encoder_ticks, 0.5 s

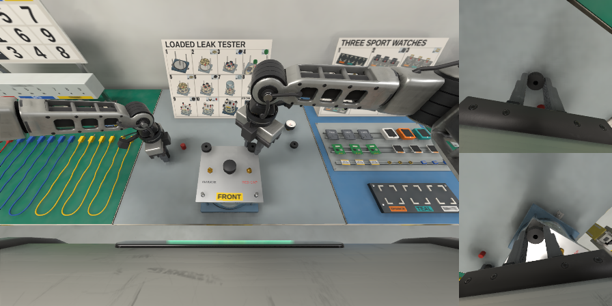R joints 78 30 -90 112 -102 88 128, 369 -70 147, 0 1 -100, -71 -70 0, 29. L joints 78 49 -112 97 -104 61 -22, 418 249 17, 0 0 -100, 97 25 0, 28. Torso joints 469. Base. Head 0 58. Camera 109 0 528, 53 0 -85, 0 -100 0
2938,2390,1024,3325,892,3050,3500,29,2935,2606,773,3153,870,2738,1798,28,469,0,0,2048,2048,2708

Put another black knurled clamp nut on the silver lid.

2937,2391,1024,3325,891,3050,3500,44,2935,2607,773,3153,870,2737,1797,19,469,0,0,2048,2049,2708
